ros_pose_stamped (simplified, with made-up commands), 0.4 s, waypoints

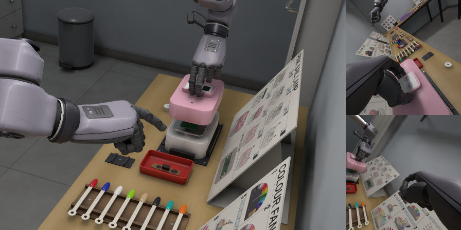R 329 -200 292, 35 33 -88, 64 60 48, 0, tips 32 78 95, 26 110 122, 5 41 64, -11 37 59, -27 36 54. L 327 291 173, 0 -1 -100, -2 100 -1, 46, tips 15 -17 124, 23 -77 125, 5 -78 125, -12 -43 55, -28 -40 51. Base. Camera 540 -787 759, -21 82 -53, 95 30 10
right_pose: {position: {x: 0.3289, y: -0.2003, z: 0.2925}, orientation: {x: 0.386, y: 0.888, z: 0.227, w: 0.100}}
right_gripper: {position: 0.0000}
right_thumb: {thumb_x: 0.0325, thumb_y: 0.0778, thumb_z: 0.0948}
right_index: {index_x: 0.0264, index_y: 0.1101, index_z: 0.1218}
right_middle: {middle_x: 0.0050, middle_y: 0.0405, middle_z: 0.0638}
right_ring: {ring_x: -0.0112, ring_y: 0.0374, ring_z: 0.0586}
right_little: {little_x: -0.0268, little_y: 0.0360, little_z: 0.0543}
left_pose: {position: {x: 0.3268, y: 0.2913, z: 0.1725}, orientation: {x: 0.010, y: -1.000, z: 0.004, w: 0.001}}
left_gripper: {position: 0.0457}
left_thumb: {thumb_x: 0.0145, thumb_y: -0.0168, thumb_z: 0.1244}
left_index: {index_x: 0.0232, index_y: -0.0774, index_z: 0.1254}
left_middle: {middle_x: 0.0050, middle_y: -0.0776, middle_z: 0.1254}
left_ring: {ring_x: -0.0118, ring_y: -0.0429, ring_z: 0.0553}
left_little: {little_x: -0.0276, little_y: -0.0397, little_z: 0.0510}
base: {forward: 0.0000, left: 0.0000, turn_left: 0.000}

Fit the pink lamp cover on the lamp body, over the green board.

right_pose: {position: {x: 0.3292, y: -0.2002, z: 0.2925}, orientation: {x: 0.386, y: 0.888, z: 0.228, w: 0.100}}
right_thumb: {thumb_x: 0.0324, thumb_y: 0.0786, thumb_z: 0.0947}
right_index: {index_x: 0.0267, index_y: 0.1102, index_z: 0.1217}
right_middle: {middle_x: 0.0050, middle_y: 0.0405, middle_z: 0.0637}
right_ring: {ring_x: -0.0111, ring_y: 0.0372, ring_z: 0.0584}
right_little: {little_x: -0.0267, little_y: 0.0360, little_z: 0.0542}
left_pose: {position: {x: 0.3271, y: 0.2912, z: 0.1543}, orientation: {x: 0.010, y: -1.000, z: 0.003, w: 0.000}}
left_gripper: {position: 0.0315}
left_thumb: {thumb_x: 0.0179, thumb_y: -0.0523, thumb_z: 0.1134}
left_index: {index_x: 0.0213, index_y: -0.0578, index_z: 0.1213}
left_middle: {middle_x: 0.0050, middle_y: -0.0579, middle_z: 0.1194}
left_ring: {ring_x: -0.0116, ring_y: -0.0421, ring_z: 0.0559}
left_little: {little_x: -0.0274, little_y: -0.0398, little_z: 0.0509}
base: {forward: 0.0000, left: -0.0004, turn_left: 0.000}
